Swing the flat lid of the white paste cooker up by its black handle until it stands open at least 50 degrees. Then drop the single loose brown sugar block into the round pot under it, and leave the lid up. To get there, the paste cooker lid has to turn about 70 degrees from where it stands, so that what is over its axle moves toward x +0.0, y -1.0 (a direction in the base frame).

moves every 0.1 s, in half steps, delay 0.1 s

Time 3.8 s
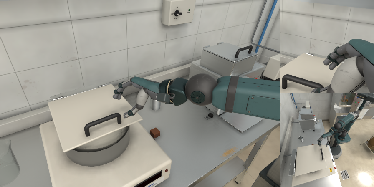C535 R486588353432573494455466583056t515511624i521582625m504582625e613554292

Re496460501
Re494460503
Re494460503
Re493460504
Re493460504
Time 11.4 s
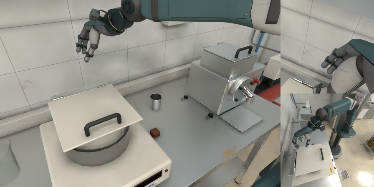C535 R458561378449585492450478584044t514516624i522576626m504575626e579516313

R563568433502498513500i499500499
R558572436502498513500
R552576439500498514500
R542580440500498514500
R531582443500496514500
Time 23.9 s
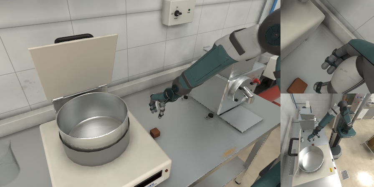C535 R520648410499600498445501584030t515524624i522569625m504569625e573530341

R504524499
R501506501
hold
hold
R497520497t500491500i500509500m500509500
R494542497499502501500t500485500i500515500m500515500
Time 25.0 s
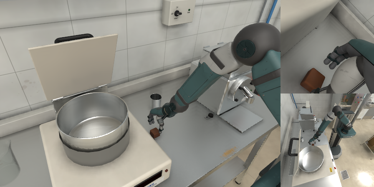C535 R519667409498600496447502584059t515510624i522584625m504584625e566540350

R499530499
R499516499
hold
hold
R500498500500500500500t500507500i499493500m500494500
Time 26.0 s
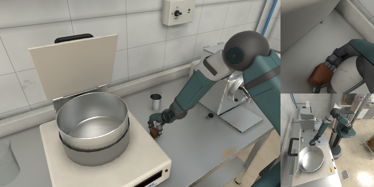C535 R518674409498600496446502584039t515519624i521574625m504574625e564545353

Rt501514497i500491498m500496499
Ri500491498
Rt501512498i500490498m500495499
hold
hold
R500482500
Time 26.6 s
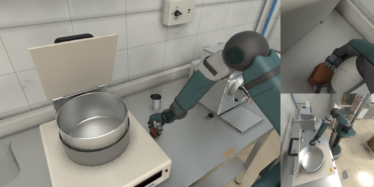C535 R518674409498600496446502584035t515522624i521572625m504573625e564545353

R499460499
R494438494500498500500
R489422492500496500500
R484408487500496500500
R482400485500494500500
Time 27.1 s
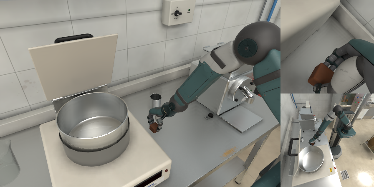C535 R517659408498600497445502583035t515521624i521571625m504573625e568534344

R477396480501492499500
R473398479500490497500
R470398479499492499500
R469398478500492500500
R469400475500490500500
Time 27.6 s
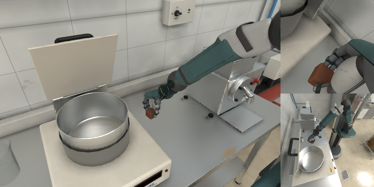C535 R510631402499600497439502579035t515521624i521571625m504572625e576522329

R466402475499490499500
R460406472499490499500
R452410469500490500500
R442418465499488501500
R433430459497488500500
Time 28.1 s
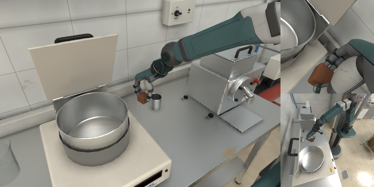C535 R501608396500600497432502574035t515521624i521571625m504572625e580518321

R423450458497488500500
R416474457496488501500
R413506457497488500500
R413534457497488500500
R418556461497488500500
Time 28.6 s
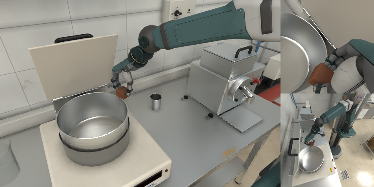C535 R481597385500600494424504565035t515521624i521571625m504572625e573521321

R426570467499490501500
R436582471499492501500
R443588475499492501500t502513497
R455590481500494500500
R466586483500496500500
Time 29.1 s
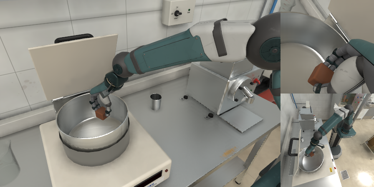C535 R462617377502600492418506558035t515521624i521571625m504572625e557530325

R477576489
R487566493500498500500
R494550497
R496536499
R499518499
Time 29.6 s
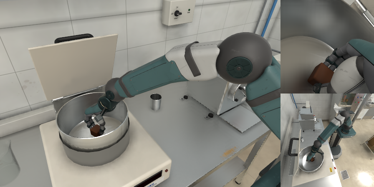C535 R456638374502600492417506555035t516522624i521572625m504572625e547540329

hold
R503500500
hold
Rt500510498i500494499m500497499
R500498500t500503500i500498500m500499500
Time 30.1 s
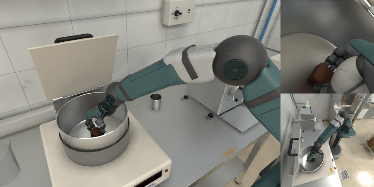C535 R456639374502600492417506555035t516522624i521572625m504572625e547540329

R500496500t500499500i500501500m500501500
R500488500t500497500i500503500m500503500
R500480500t500495500i500505500m500505500
R501464499t500491500i500510500m500509500
R501450499i500507500m500507500
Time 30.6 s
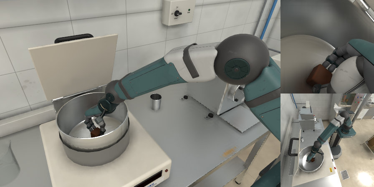C535 R456637374502600492417506555041t516519624i521575625m504575625e548539328

R501434496t500495500
R504418493i500501500
R507406487500498500500
R510400482
R517402474500498500500
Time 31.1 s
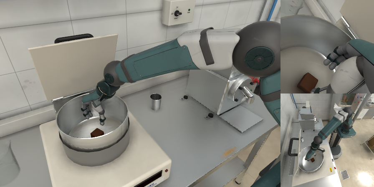C535 R457615372502600492416506555056t516511624i521582625m504582625e556530323

R521404467500496500500t499500500
R524414459
R525428455499496499500
R525444457499494499500
R522458463
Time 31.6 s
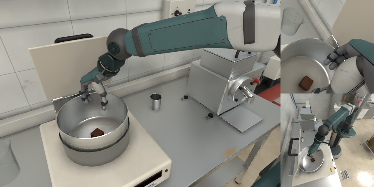C535 R463592362502600492415506552056t515511624i521582625m504582625e568521315

R514478477500498500500
R503494491
hold
hold
hold
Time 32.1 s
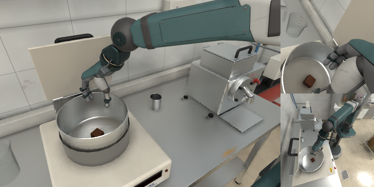C535 R466588358502600492414506550056t515511624i521582625m504582625e570520313

hold
hold
hold
hold
hold
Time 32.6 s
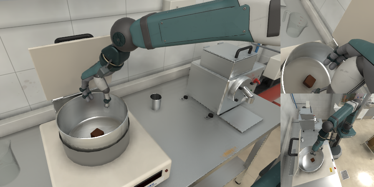C535 R466588358502600492414506550056t515511624i521582625m504582625e570520313

hold
hold
hold
hold
hold
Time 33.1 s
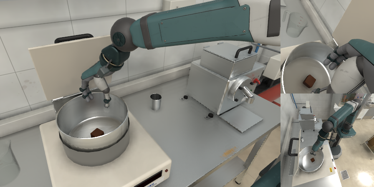C535 R466588358502600492414506551056t515511624i521582625m504582625e570520313

done
